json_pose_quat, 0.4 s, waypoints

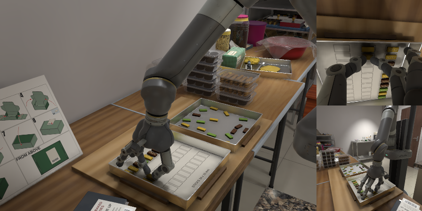R 465 385 47, 12 2 -99, 98 14 12, 8, tips 0 -19 175, 30 95 177, 0 12 177, -30 95 176. Camera -60 897 608, 63 -65 -43, -72 -69 -1
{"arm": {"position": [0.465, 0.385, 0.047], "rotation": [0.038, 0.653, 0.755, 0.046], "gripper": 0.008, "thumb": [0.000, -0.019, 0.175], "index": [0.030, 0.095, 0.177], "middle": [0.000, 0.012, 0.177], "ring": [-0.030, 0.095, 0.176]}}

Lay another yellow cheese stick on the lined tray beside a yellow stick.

{"arm": {"position": [0.465, 0.384, 0.046], "gripper": 0.012, "thumb": [0.000, -0.022, 0.175], "index": [0.030, 0.112, 0.167], "middle": [0.000, 0.018, 0.177], "ring": [-0.030, 0.114, 0.166]}}
